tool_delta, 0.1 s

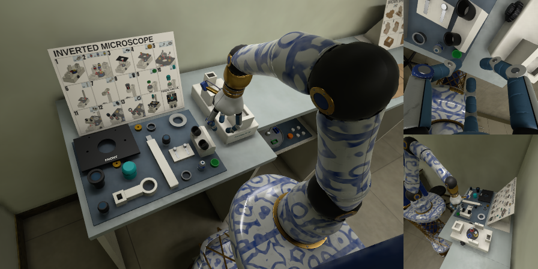R 147 594 513, 0 100 0, 90 0 44, 33, tips 0 -25 147, 22 13 147, -21 13 146. Base. Camera 754, 11 78 62, 99 -14 0

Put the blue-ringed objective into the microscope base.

R469456508500499463499t500500500i500500500m500500500 B500500500
